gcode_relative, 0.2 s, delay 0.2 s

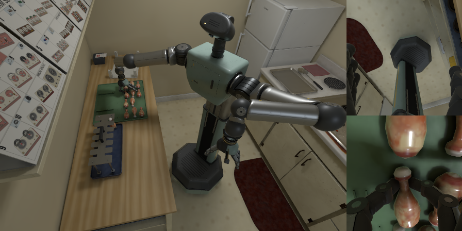R 288 -727 24, -4 1 -100, -92 39 4, 10, tips 0 -15 145, 23 101 131, 0 13 147, -23 98 133. L 354 340 331, 0 0 -100, 48 -88 -1, 126, tips 0 76 145, 23 -74 147, 0 -74 147, -23 -74 147. Base. Camera 830 501 1106, -46 -50 -74, -74 67 1

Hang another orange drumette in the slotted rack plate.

T1 G91 G1 X-0.1 Y0.8 Z7.7 A0.0 B0.0 C0.0 S0.0
T1 M100 (index) 0.0 -1.6 0.4
T1 M100 (middle) 0.0 -0.1 1.0
T1 M100 (ring) 0.0 -1.2 1.2
